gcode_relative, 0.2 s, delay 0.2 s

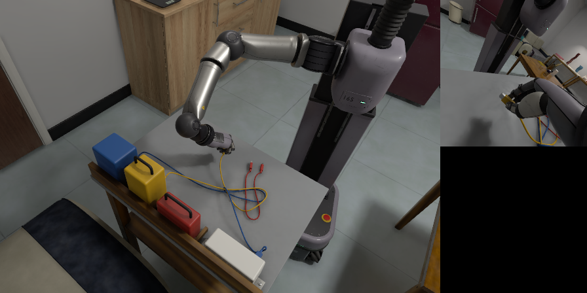R 359 -357 64, -25 -4 -97, -43 90 7, 4, tips 12 40 102, 17 56 107, 2 55 108, -8 34 55. Base. Camera 992 -169 788, -65 -20 -73, -36 93 7

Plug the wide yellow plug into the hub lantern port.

G91 G1 X7.7 Y-1.2 Z5.1 A-1.8 B-0.8 C4.0 S0.0
